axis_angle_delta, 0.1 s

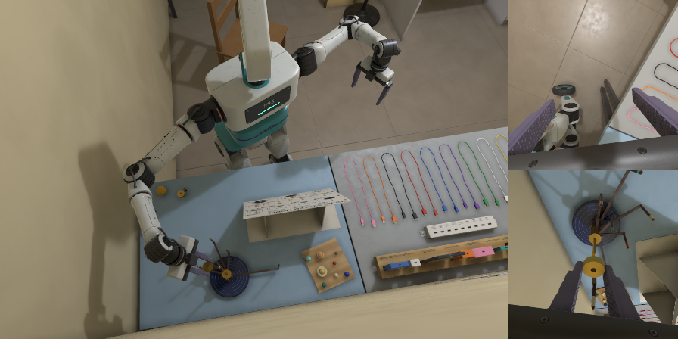R 504 -499 285, 28 27 -92, -68 73 0, 35. L 239 460 266, 0 0 -100, 99 17 0, 128. Base. Camera 728 -380 1395, -37 18 -91, 54 84 -5

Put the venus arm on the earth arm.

right position: 2.8 2.8 0.2; rotation: -0.02 -0.02 1.00 8.9; gripper: 0.0
left position: 0.0 0.0 0.0
base: 0.0 0.0 0.0
